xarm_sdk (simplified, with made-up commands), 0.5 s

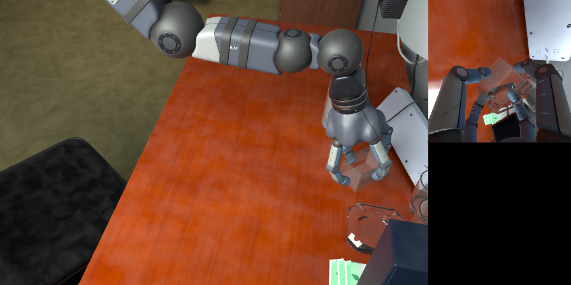R 603 -30 69, 37 -2 -93, 62 -74 27, 48, tips 0 -32 146, 44 0 146, 0 32 146, -45 0 146. Camera 437 -626 659, -15 70 -70, 98 22 1
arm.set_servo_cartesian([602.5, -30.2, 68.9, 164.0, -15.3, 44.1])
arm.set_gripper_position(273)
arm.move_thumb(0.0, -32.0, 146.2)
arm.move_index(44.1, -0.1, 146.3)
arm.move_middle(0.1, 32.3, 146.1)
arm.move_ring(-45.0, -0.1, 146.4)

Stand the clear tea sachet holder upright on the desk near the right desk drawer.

arm.set_servo_cartesian([501.5, -56.9, 73.1, 163.9, -15.5, 40.5])
arm.set_gripper_position(189)
arm.move_thumb(0.0, -23.1, 142.9)
arm.move_index(32.2, 0.0, 143.7)
arm.move_middle(0.2, 20.5, 142.1)
arm.move_ring(-32.7, 0.0, 143.6)
